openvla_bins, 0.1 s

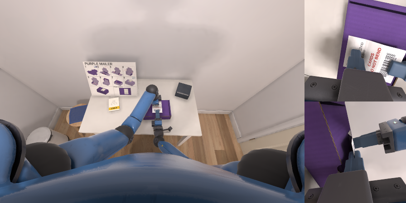R 40 81 889, -2 -82 58, 0 -58 -82, 0. L 36 13 933, 16 37 91, 5 92 -38, 0. Base. Camera 1699, 0 -50 -86

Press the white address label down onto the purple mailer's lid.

128 133 125 128 128 128 33 128 128 128 128 128 128 0 128 128 128
